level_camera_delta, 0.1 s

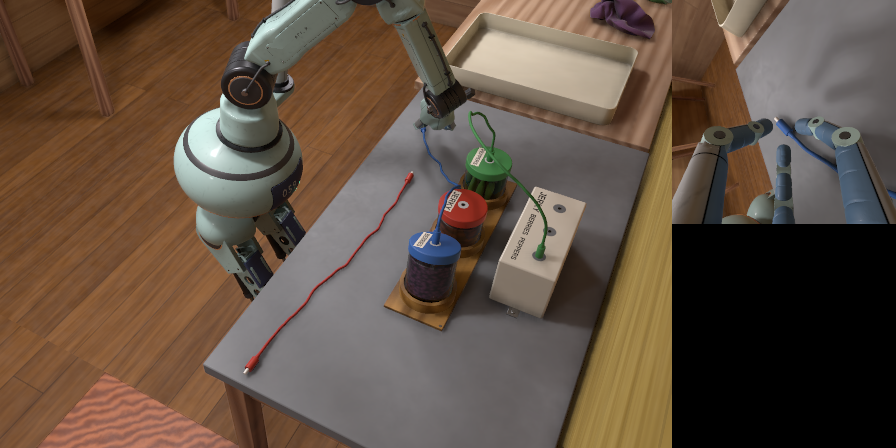R 260 1045 1418, 3 74 67, -4 67 -74, 30, tips 0 -23 146, 20 12 147, -20 11 146. Base. Camera 1106, 0 71 70, 100 0 0

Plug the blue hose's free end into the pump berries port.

R498508504504500499501t500500500i500499500m500500500 B500500500
